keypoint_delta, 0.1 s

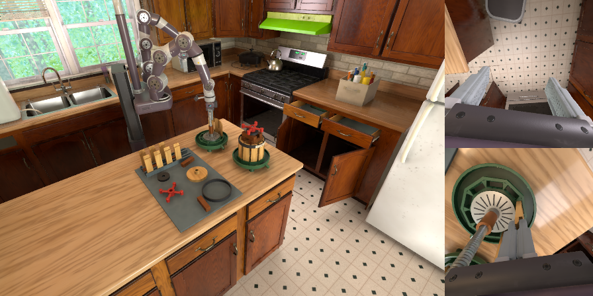R -97 702 1383, 0 100 0, -2 0 100, 5. L -316 505 1856, 1 100 0, -37 1 93, 94. Base. Camera 1777, -2 57 82, 100 3 0

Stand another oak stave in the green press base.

R500505501500500504500500495 L500500500500500500500500500 B500500500
